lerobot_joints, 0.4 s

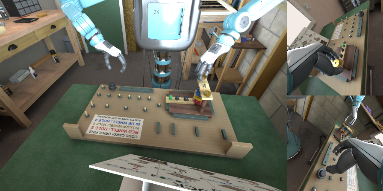R joints 71 62 -79 104 103 -55 -48, 437 -222 940, 0 0 -100, 18 98 0, 52, tips 15 13 124, 24 80 125, 7 80 125. L joints 108 52 -126 113 68 -29 29, 473 183 948, -1 1 -100, -72 69 1, 30, tips 15 -24 124, 24 -69 125, 6 -69 126. Torso joints 344. Base. Camera 1029 8 1306, -74 -12 -66, -14 99 -3
{"right_j1.pos": 70.8, "right_j2.pos": 61.7, "right_j3.pos": -78.8, "right_j4.pos": 104.1, "right_j5.pos": 102.9, "right_j6.pos": -54.5, "right_j7.pos": -47.9, "right_grip.pos": 54, "right_thumb_x.pos": 15.1, "right_thumb_y.pos": 13.0, "right_thumb_z.pos": 124.5, "right_index_x.pos": 23.9, "right_index_y.pos": 80.1, "right_index_z.pos": 125.1, "right_middle_x.pos": 6.5, "right_middle_y.pos": 80.3, "right_middle_z.pos": 125.4, "left_j1.pos": 108.5, "left_j2.pos": 51.7, "left_j3.pos": -126.5, "left_j4.pos": 112.8, "left_j5.pos": 68.3, "left_j6.pos": -28.6, "left_j7.pos": 29.4, "left_grip.pos": 31, "left_thumb_x.pos": 15.3, "left_thumb_y.pos": -24.1, "left_thumb_z.pos": 124.5, "left_index_x.pos": 24.0, "left_index_y.pos": -69.4, "left_index_z.pos": 125.0, "left_middle_x.pos": 6.3, "left_middle_y.pos": -68.9, "left_middle_z.pos": 125.6, "t1.pos": 344.4, "forward.pos": 0.0, "left.pos": 0.0, "turn_left.pos": 0.0}

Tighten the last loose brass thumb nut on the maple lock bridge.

{"right_j1.pos": 70.9, "right_j2.pos": 61.7, "right_j3.pos": -78.8, "right_j4.pos": 104.2, "right_j5.pos": 103.0, "right_j6.pos": -54.6, "right_j7.pos": -47.9, "right_grip.pos": 55, "right_thumb_x.pos": 15.3, "right_thumb_y.pos": 12.1, "right_thumb_z.pos": 124.4, "right_index_x.pos": 23.9, "right_index_y.pos": 80.3, "right_index_z.pos": 125.1, "right_middle_x.pos": 6.5, "right_middle_y.pos": 80.3, "right_middle_z.pos": 125.4, "left_j1.pos": 95.3, "left_j2.pos": 50.7, "left_j3.pos": -110.2, "left_j4.pos": 121.0, "left_j5.pos": 41.2, "left_j6.pos": -60.4, "left_j7.pos": 78.9, "left_grip.pos": 31, "left_thumb_x.pos": 15.8, "left_thumb_y.pos": -24.2, "left_thumb_z.pos": 124.5, "left_index_x.pos": 24.0, "left_index_y.pos": -69.0, "left_index_z.pos": 125.0, "left_middle_x.pos": 6.3, "left_middle_y.pos": -68.8, "left_middle_z.pos": 125.6, "t1.pos": 343.6, "forward.pos": 0.2, "left.pos": 0.0, "turn_left.pos": 0.0}
